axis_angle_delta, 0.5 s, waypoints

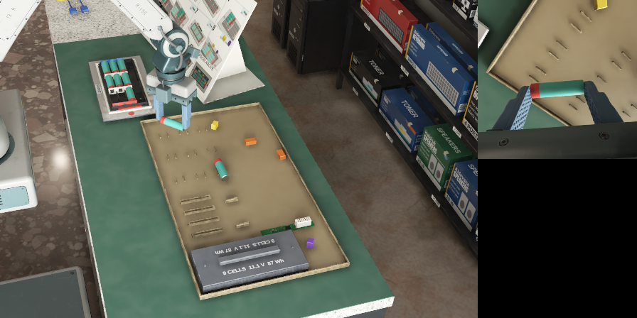R 511 15 72, 1 0 -100, 70 -71 1, 64. Base. Camera 219 -1300 1105, 25 71 -65, 95 -30 4

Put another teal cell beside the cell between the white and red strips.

position: -3.1 6.3 0.2; rotation: 0.00 0.00 1.00 45.6; gripper: 5.4
base: 0.0 0.0 0.0
